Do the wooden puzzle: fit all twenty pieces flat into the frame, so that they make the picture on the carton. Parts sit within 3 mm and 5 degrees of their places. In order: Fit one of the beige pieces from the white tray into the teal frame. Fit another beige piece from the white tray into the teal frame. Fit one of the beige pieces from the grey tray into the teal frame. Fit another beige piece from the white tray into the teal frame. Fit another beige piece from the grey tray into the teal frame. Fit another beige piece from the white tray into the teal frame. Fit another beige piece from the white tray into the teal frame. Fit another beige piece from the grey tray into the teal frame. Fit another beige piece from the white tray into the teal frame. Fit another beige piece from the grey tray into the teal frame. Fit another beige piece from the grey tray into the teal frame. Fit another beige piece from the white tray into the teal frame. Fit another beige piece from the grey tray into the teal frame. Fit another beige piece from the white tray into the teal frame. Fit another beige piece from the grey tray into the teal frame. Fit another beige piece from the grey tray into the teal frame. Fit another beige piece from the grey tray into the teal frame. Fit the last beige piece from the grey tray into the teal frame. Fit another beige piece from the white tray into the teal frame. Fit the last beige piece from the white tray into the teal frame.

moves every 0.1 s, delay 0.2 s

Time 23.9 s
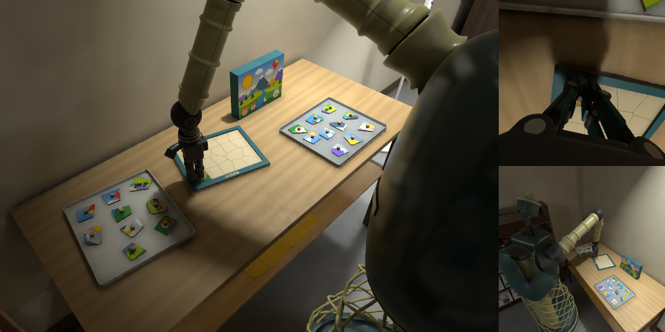C544 R455706454500600500459500591011e506541470

R501501500500500500512
hold
hold
R499497499
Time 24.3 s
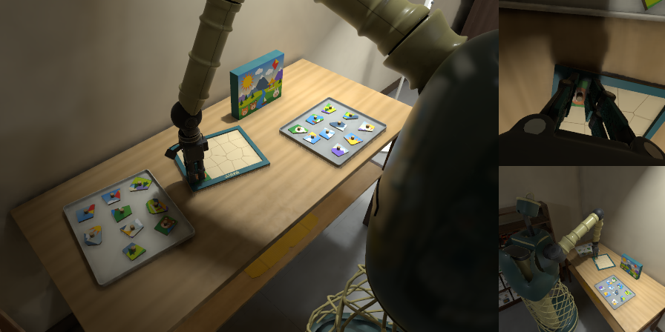C544 R455706454500600500459500591023e506541470

R498489497
R497480492500502500500
R492480481500510500500e499485487
R486485469500519500500
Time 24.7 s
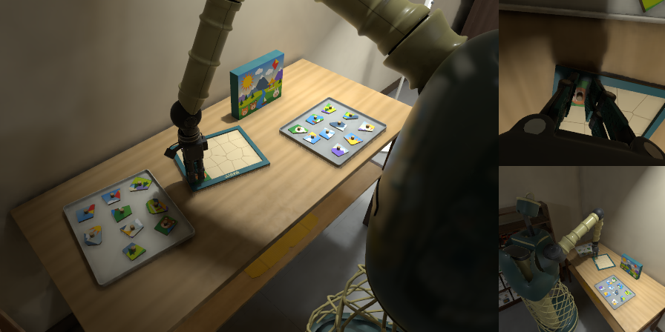C544 R455703453500600500459500591023e508538469

R480490458500528499500
R476492451500534499500
R475496447501536500500
R476501448501536500500e474499441
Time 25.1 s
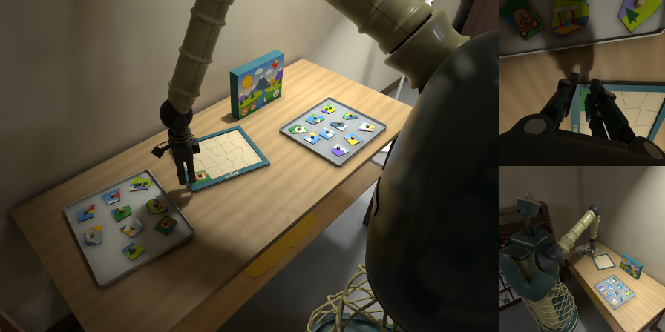C544 R448697438500600500491500600023e500533452

R479505453500533500500
R482507462499529500500
R487507473499521501500
R491507481500514501500
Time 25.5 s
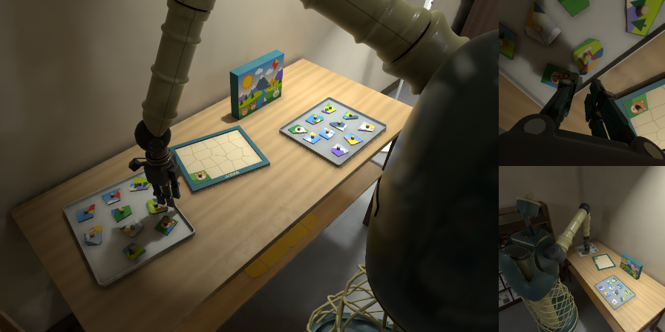C544 R438698417501600500542499591023e490534429

R496505489500507500500
R498503495500503500500
hold
hold
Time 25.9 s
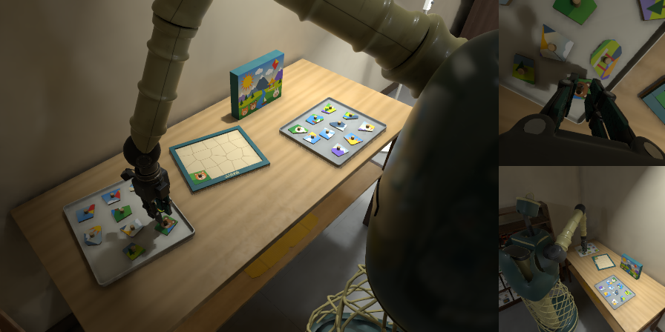C544 R435700410500600500558500581023e487536422

hold
hold
R501505500
R502511500
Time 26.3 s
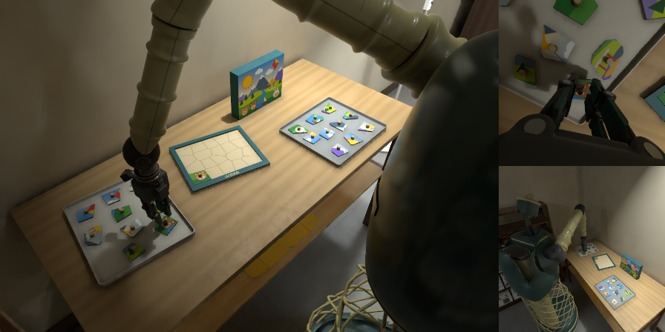C544 R435701410500600500558500581023e487536422

R501513500
R500512500
R501508500
R501504500
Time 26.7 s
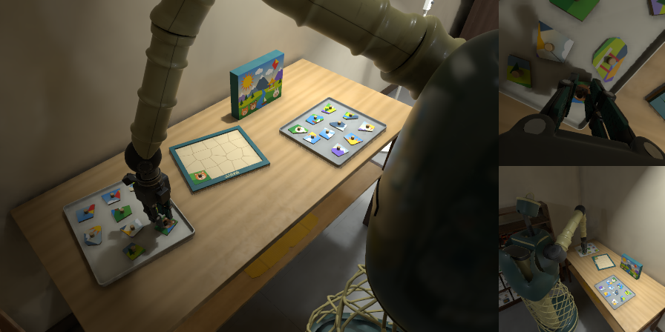C544 R435706410500600500558500581023e485540421

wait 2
R500500500
hold
R500500500500500500477
hold
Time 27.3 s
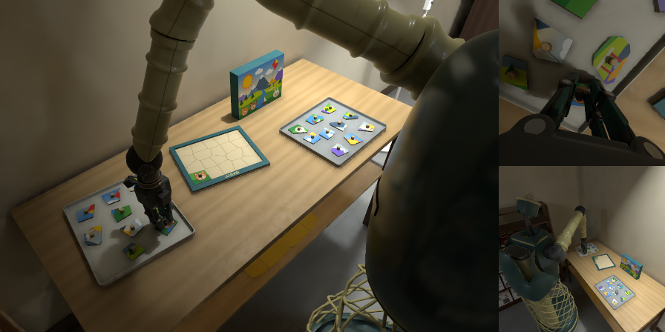C544 R435707410500600500558500581023e485541421

hold
hold
R500497500
R502485502
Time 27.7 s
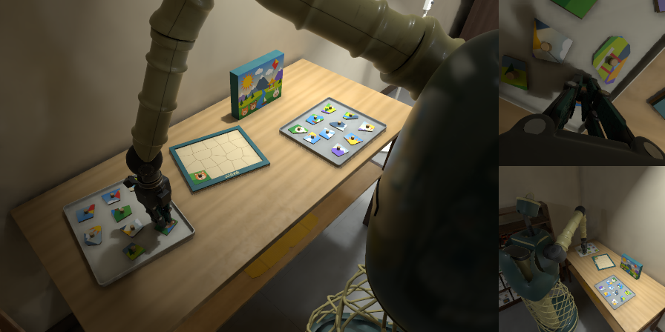C544 R435707410500600500558500581011e485541421

R504474506500499500500
R510475516500493500500
R517483527500486500500
R523489538499479500500e520488544
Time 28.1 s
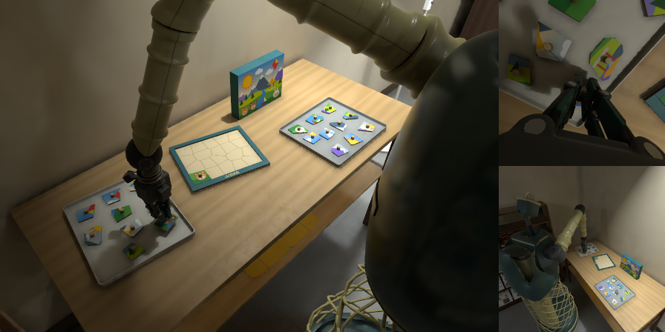C544 R436699412500600500556500583011e489533424

R527491544500474499500e524490553
R530494547500472499500e525494553
R530497547500472500500e526496550
R529501547500472500500
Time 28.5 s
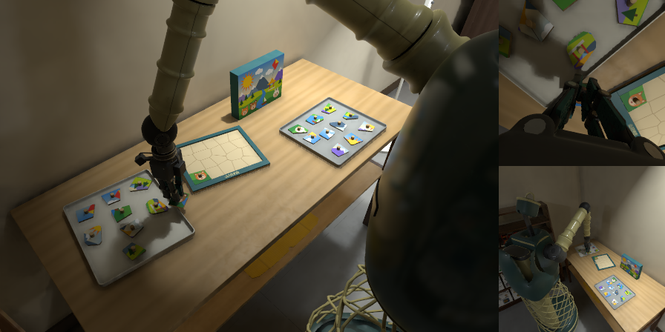C544 R447695429500600500526500597011e499529445

R529505546500473500500
R526508541500475500500
R522509533501479500500
R516508525501484499500
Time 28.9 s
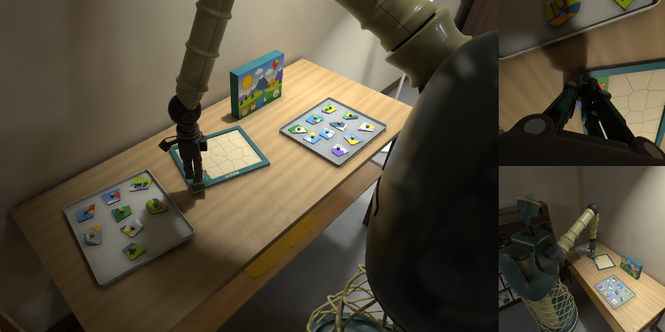C544 R459696449500600499484501599011e510530466

R509506516501490500500
R505505509501494500500
R503503504
R501501501
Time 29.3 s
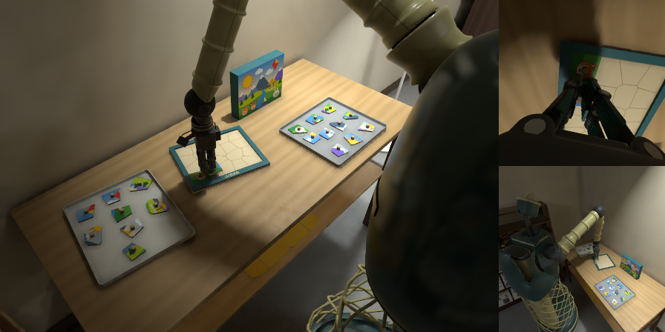C544 R465699459500600500464500593011e514533473

hold
hold
R500506500e500506505
R501511500e497510504
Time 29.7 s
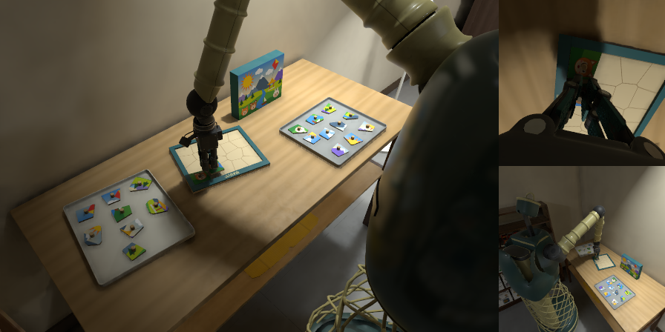C544 R466700460500600500463500593011e513533473

R501511501e495508500
R500507500e495505498
R500504498e496503498
R501503498e496502497
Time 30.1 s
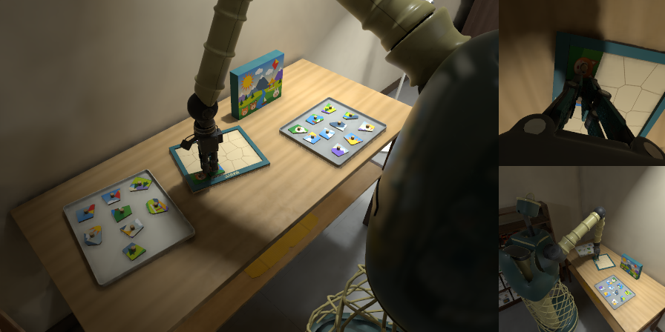C544 R466704460500600500463500593011e512537474

R501503499e497502498
R500503499e498503500
Re499502500
hold
